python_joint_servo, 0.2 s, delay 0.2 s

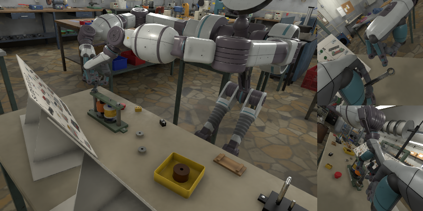R joints -26 102 51 92 151 -45 -70, 739 -455 122, 23 31 -92, 55 74 39, 0, tips 30 54 100, 26 59 154, 8 55 93. L joints 128 -4 -93 74 73 -60 43, 763 -365 107, -2 1 -100, -76 65 3, 0, tips 25 -44 133, 28 -72 135, 8 -56 78. Torso joints 348. Base. Camera 1280 443 514, -68 -57 -47, -67 74 7
right.servo_j([-0.460, 1.776, 0.893, 1.611, 2.636, -0.778, -1.230])
right.gripper.move(0.000)
right.move_thumb(0.030, 0.054, 0.100)
right.move_index(0.026, 0.059, 0.154)
right.move_middle(0.008, 0.055, 0.093)
left.servo_j([2.231, -0.062, -1.619, 1.285, 1.271, -1.053, 0.743])
left.gripper.move(0.000)
left.move_thumb(0.025, -0.044, 0.133)
left.move_index(0.028, -0.072, 0.135)
left.move_middle(0.008, -0.056, 0.078)
torso.move(0.348)
base.move(0.000, 0.000, 0.000)

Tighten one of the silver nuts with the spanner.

right.servo_j([-0.425, 1.792, 0.872, 1.657, 2.569, -0.796, -1.164])
right.move_thumb(0.030, 0.055, 0.099)
right.move_index(0.026, 0.060, 0.153)
right.move_middle(0.008, 0.054, 0.094)
left.servo_j([2.231, -0.061, -1.619, 1.285, 1.271, -1.053, 0.742])
left.move_thumb(0.026, -0.052, 0.130)
left.move_index(0.029, -0.064, 0.131)
left.move_middle(0.009, -0.056, 0.078)
